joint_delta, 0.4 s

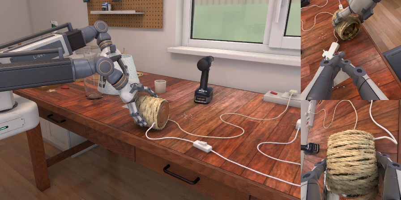R joints -62 92 248 -4 -50 151, 455 559 73, 36 57 -74, 15 -82 -56, 110, tips 0 -63 146, 12 64 148, -12 65 148. L joints 81 105 53 37 -102 -11, 260 602 154, 58 -9 -81, -41 -89 -19, 0, tips 0 -26 138, 12 -22 155, -12 -22 155. Torso joints 483. Camera 1012 -130 422, -59 74 -33, 78 62 0

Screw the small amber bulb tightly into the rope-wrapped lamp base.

R494497498587500376485t500525501i500482503m500481503 L500509508475482523500t500493494i500504500m500507500
